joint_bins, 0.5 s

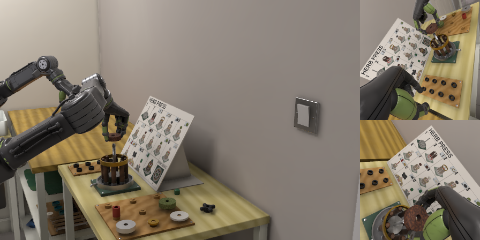R joints 125 31 -101 101 -85 66 -133, 488 -45 186, -1 -1 -100, 90 43 -1, 47, tips 16 13 124, 24 77 125, 6 74 125, -10 42 56, -22 42 51. L joints 114 66 -79 104 113 -82 -5, 425 246 214, 0 0 -100, -64 77 0, 12, tips 15 -28 124, 15 -66 126, 7 -43 74, -10 -40 66, -21 -39 60. Torso joints 290. Base. Camera -76 -1425 614, 50 83 -24, 86 -52 0

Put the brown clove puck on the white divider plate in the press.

125 127 126 130 124 125 133 87 128 128 128 128 128 128 128 128 128 128 128 128 128 128 128 128 128 128 128 128 128 128 30 128 128 128 128 128 128 128 128 128 128 128 128 128 128 128 128 128 128 128
